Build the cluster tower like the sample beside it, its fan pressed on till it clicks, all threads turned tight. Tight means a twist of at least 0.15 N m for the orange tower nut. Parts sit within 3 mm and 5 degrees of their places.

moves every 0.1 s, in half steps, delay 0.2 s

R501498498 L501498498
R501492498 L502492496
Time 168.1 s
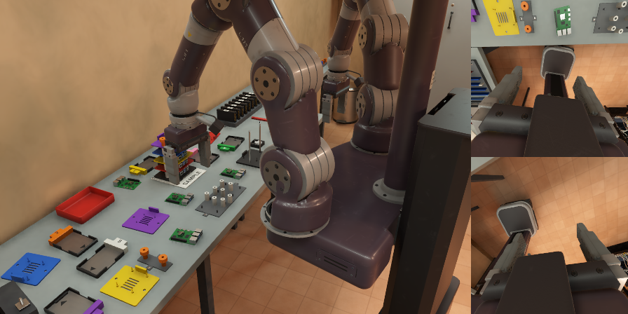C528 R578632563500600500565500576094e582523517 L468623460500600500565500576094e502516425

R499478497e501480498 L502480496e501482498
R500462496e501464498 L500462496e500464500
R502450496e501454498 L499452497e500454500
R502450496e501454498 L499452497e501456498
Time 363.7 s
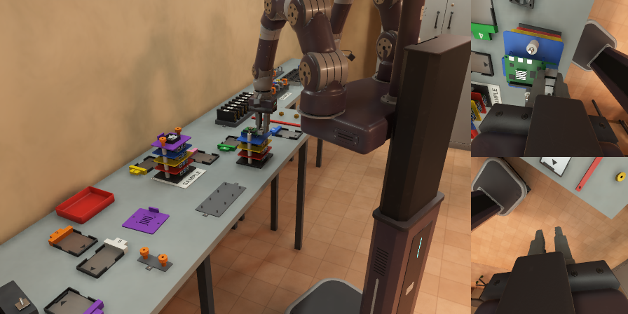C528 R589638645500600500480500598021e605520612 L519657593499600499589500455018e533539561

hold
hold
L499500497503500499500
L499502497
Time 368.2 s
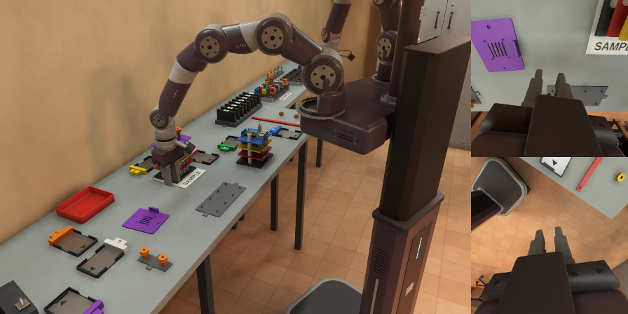C528 R589637644500600500480500598021e605520612 L437670520501600501554498584026e481562512

L472540472501484503500
L490528488
L499510497
L502500501499498502500
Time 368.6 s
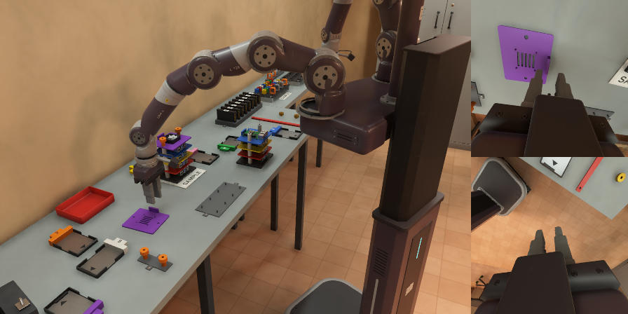C528 R588637644500600500480500598021e605520612 L427678511501600501539499592026e478574507

hold
hold
hold
hold
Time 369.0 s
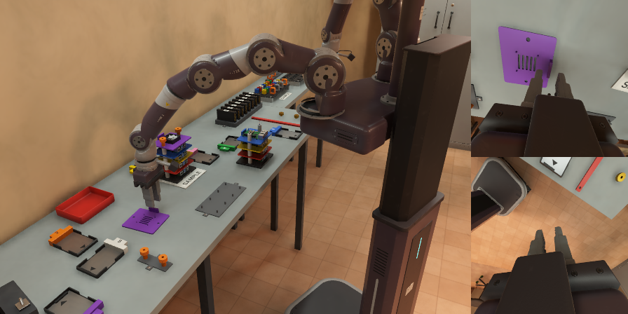C528 R589637644500600500480500598021e605520612 L427678511500600500538500593026e478574507

L504496500
hold
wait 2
L503518499500500500488
L503538499
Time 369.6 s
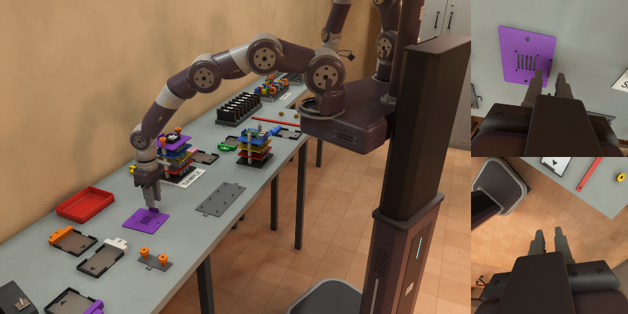C528 R589637644500600500480500598021e605520612 L427678511500600500538500593026e478574507

L503544499
L501532498
L503516499
hold
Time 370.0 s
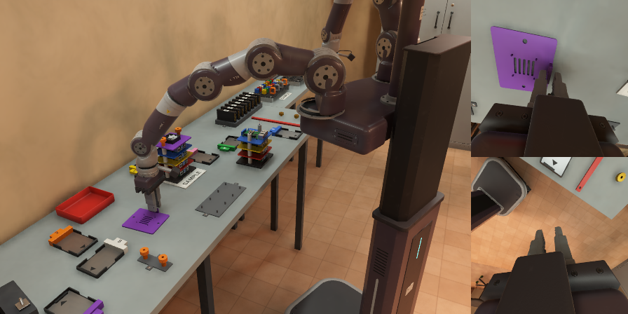C528 R589637644500600500480500598021e605520612 L427685511501600500538500593014e478582507

hold
hold
L503498499499500502486
hold
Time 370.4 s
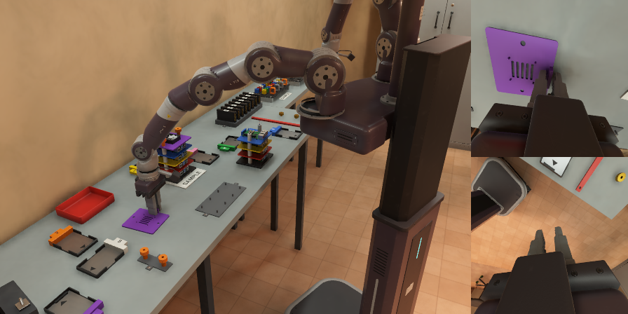C528 R589637644500600500480500598021e605520612 L427687511500600500538500593014e478583507

L503498499500500500500
hold
L503492499
L503468499
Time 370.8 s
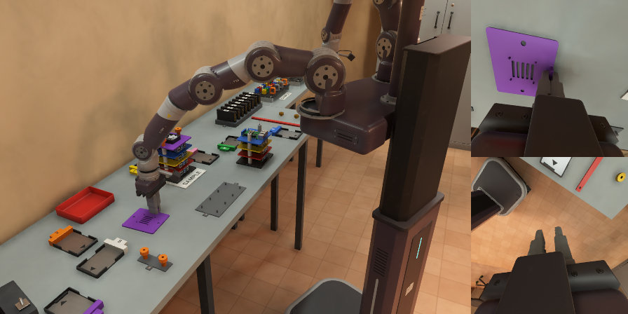C528 R589637644500600500480500598021e605520612 L427687511500600500538500593004e478583507

L504436502
L510404510500496500500
L522388523500488500500
L543402548500476500500
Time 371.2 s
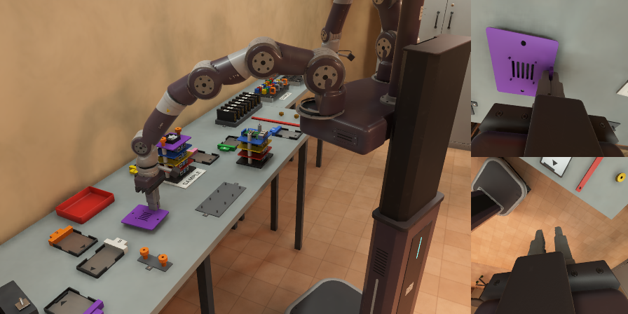C528 R588637644500600500480500598021e605520612 L427679511499600500538500593004e479571508

L564426571499466497500
L576450586499458497500
L582464593501454498500
L583472594501454498500
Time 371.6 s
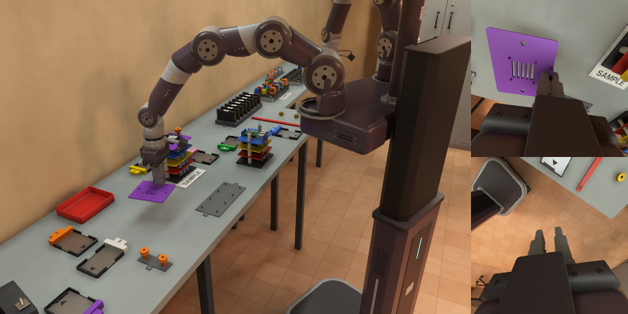C528 R589637644500600500480500598021e605520612 L437661522499600500519501598004e485551516

L583472594501454498500
L583472594501454498500
L583472594501454498500
L585472595501452498500
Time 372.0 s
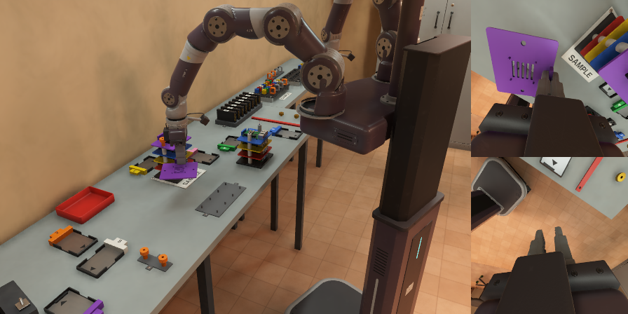C528 R589637644500600500480500598021e605520612 L453656542499600499487500599004e494542528

L583472594502454501500
L582472593502454501500
L583472592501454498500
L583474592501452498500
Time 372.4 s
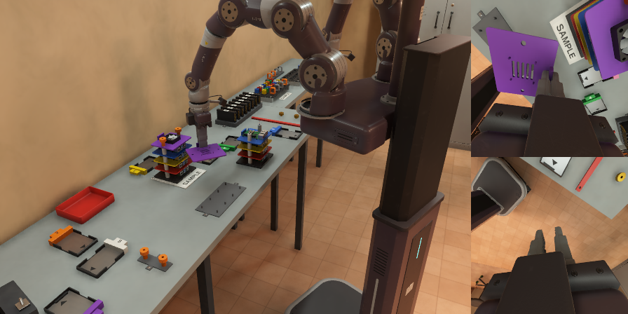C528 R589637644500600500480500598021e605520612 L469650562499600500455500589004e505536540

L583474594501452498500
L582474596501454498500
L580474593501456498500
L574488583500458500500
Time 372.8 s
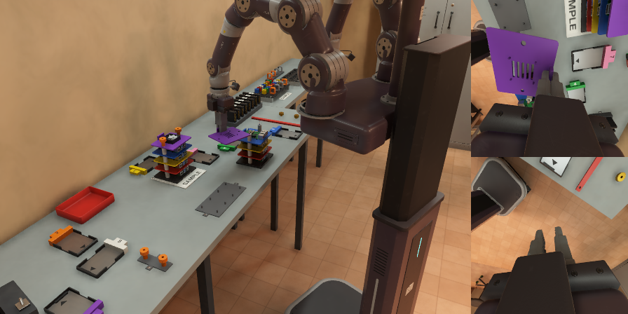C528 R589637644500600500480500598021e605520612 L486645582499600499428500569004e516534550

L562502571502464501500
L540524544503478499500
L517536518503490499500
L504528502
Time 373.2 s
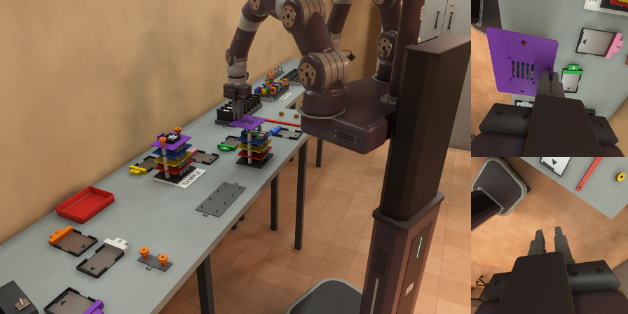C528 R589637644500600500480500598021e605520612 L499644598499600499412500547004e523536558

hold
hold
hold
hold
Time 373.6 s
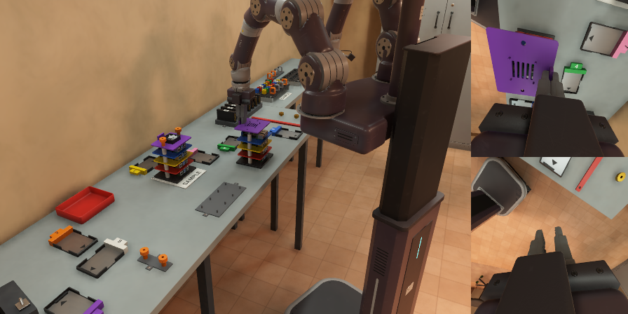C528 R589637644500600500480500598021e605520612 L500649600500600500411500545004e523539559

hold
hold
L499498497
hold
L499498497
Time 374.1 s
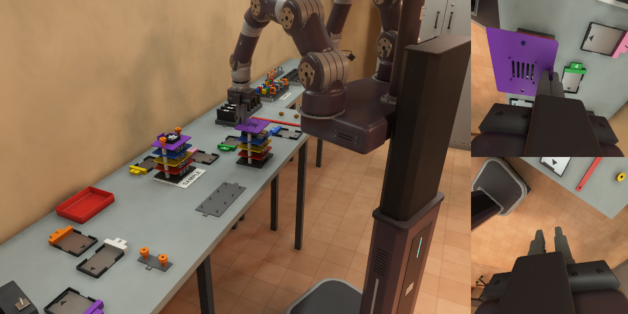C528 R589637644500600500480500598021e605520612 L500649600500600500411500545004e523539559

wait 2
L510502512
L516504525503500499500
L514504521
hold
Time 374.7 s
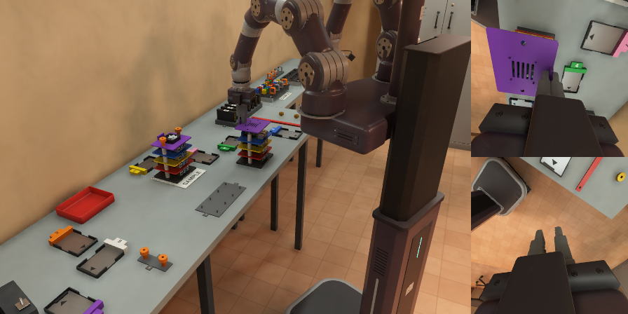C528 R589637644500600500480500598021e605520612 L501649602500600500411499545004e524540561

hold
L500496496
hold
hold
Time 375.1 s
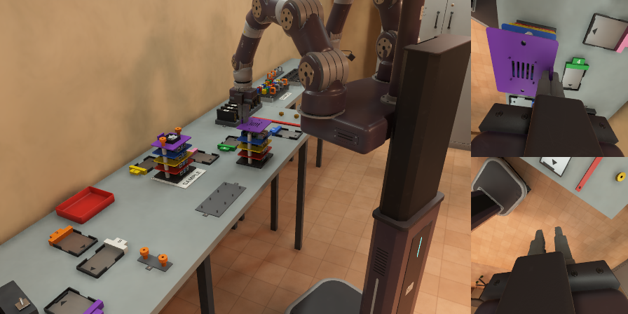C528 R589637644500600500480500598021e605520612 L502649603500600501411499545004e524540561

L499500497498500499500
L499504497
L499508497
L502510496
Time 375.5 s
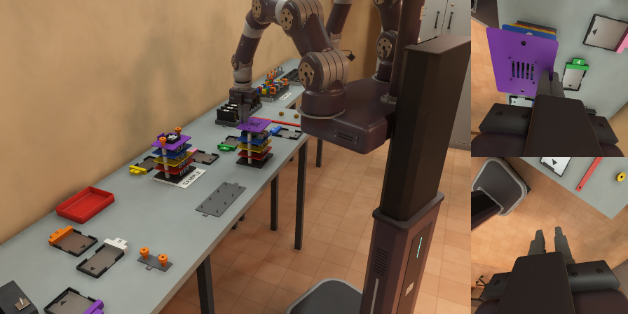C528 R589637644500600500480500598021e605520612 L502650603500600500411500545004e524541561

L502510496
L502510496
L501508498
L501504498
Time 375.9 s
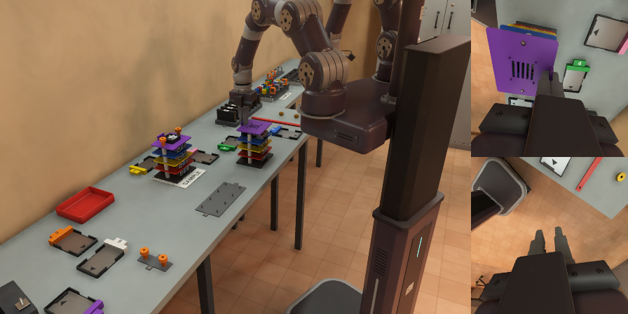C528 R589637644500600500480500598021e605520612 L502652603500600500411500545004e523543562

hold
hold
L499500497500500500516
hold
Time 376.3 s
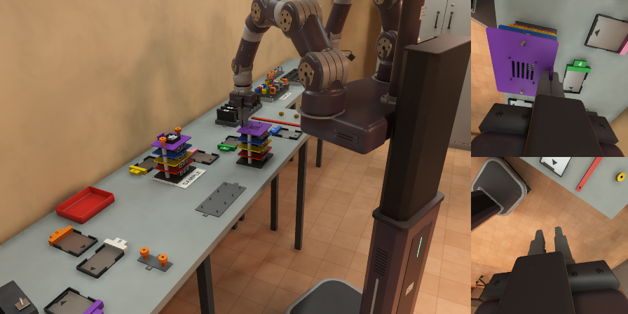C528 R589637644500600500480500598021e605520612 L502653603500600500411500545004e523543562

hold
hold
L501494498
L501472498
L502446501
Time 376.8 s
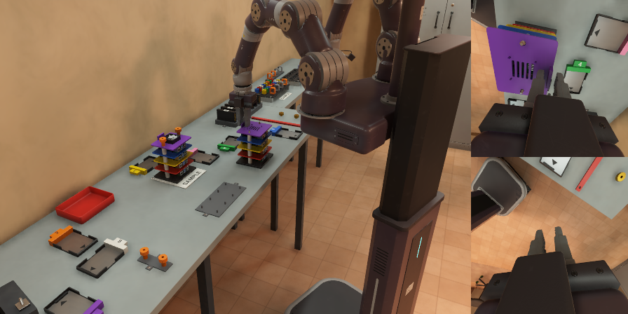C528 R589637644500600500480500598021e605520612 L502653603500600500411500545020e523543562

L512436520500502500500
L526444545
L538478573500504500500
L542520586500504500500
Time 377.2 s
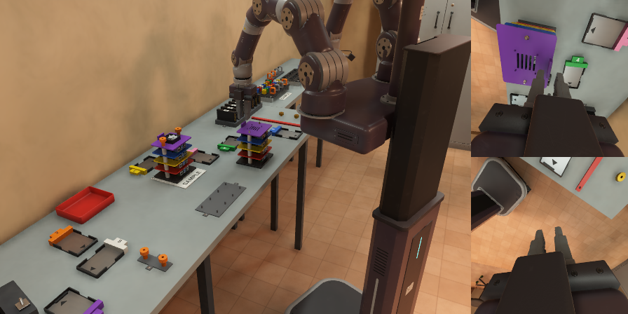C528 R589637644500600500480500598021e605520612 L503643606500600501411500546020e526537562

L539560580500504500500
L532582563500504500500
L520594535
L509590514
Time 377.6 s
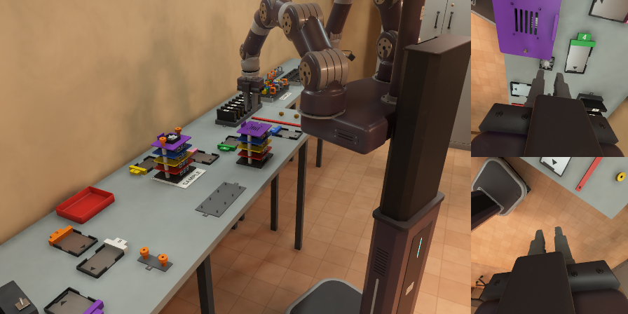C528 R589638645500600500480500598021e605520612 L511649623500600499413500549020e530553572

L504576502
L501556498
L499532497
hold
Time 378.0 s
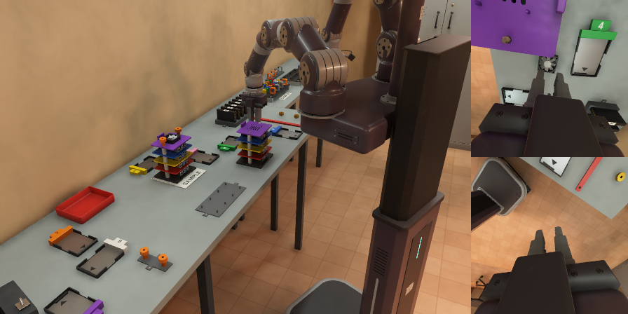C528 R589637644500600500480500598021e605520612 L513666627500600499413500549020e530567575

hold
hold
hold
L499498497500500500539
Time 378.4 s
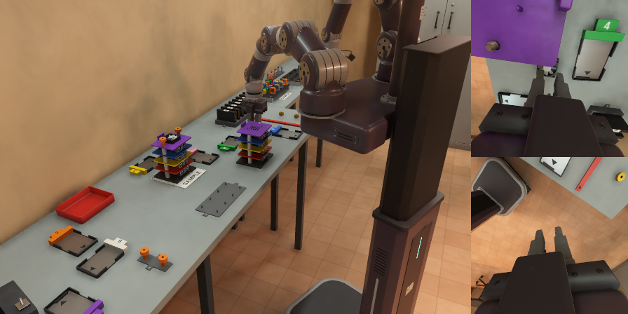C528 R589637644500600500480500598021e605520612 L513669627500600500413500549020e530568575

hold
hold
hold
L502500496
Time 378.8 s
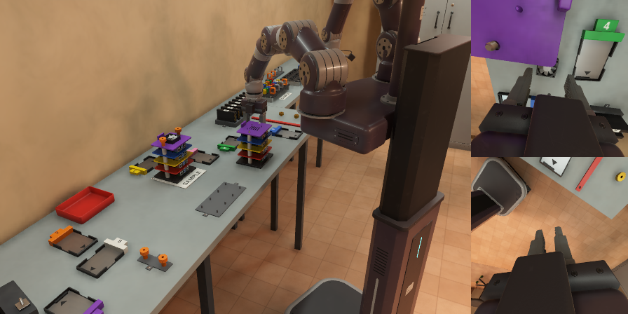C528 R589637644500600500480500598021e605520612 L513669627500600500413500549059e530568576

L503512499
L505528503
L509536505
L509538505
L507538504
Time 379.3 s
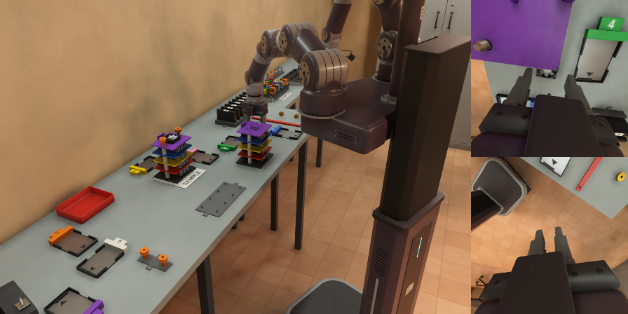C528 R589637644500600500480500598021e605520612 L514674628500600499413500549059e531573576

L506538501
L504536500
L503534499
L501530498
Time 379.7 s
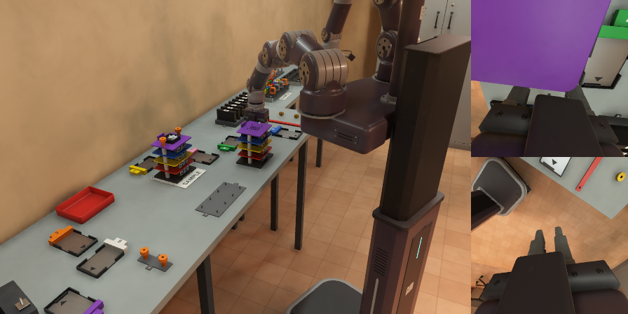C528 R589637644500600500480500598021e605520612 L516682629500600499413500549059e532582577

L501524498
L499514497
L499504497
hold
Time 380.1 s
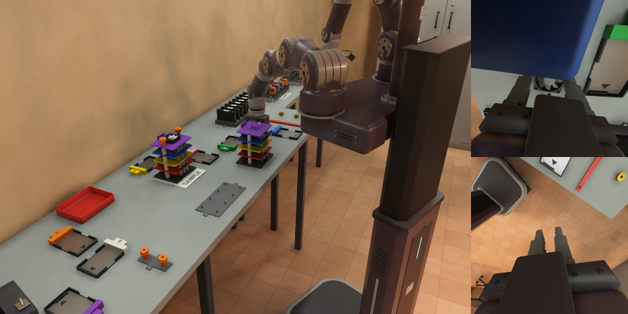C528 R589637644500600500480500598021e605520612 L516688629500600499413500549059e532588576

hold
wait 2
L499498497500500500460
L499498497500500500460
L502498496500500500460
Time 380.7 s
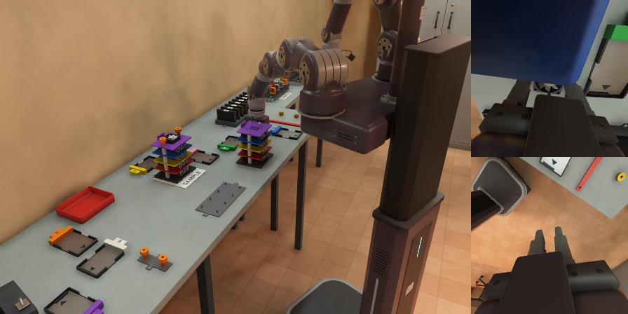C528 R589637644500600500480500598021e605520612 L516688629500600500413500549049e532588576

L502498496500500500490
L500484496502500501490
L499452497502500501490
L498416499
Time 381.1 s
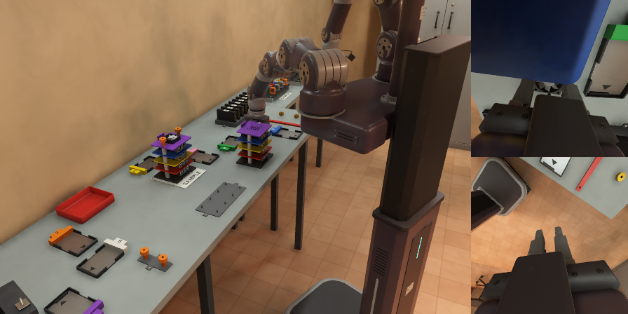C528 R589638644500600500480500598021e605520612 L516687629500600500413500549048e532587576

L499386497
L499370493498500499500
L500364487
L498366474
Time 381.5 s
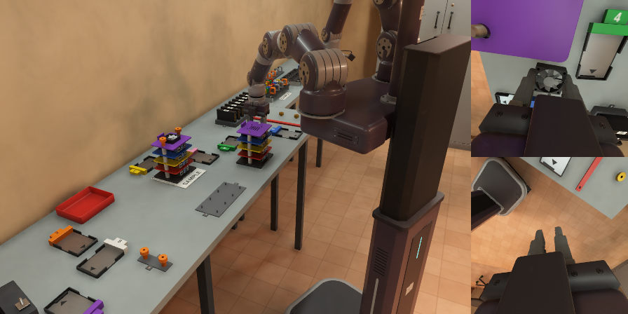C528 R589638644500600500480500598021e605520612 L515666629499600501413499549048e532566576

L495374454498498499500
L489398426498496499500
L486438395496496498500
L486476382496496498500
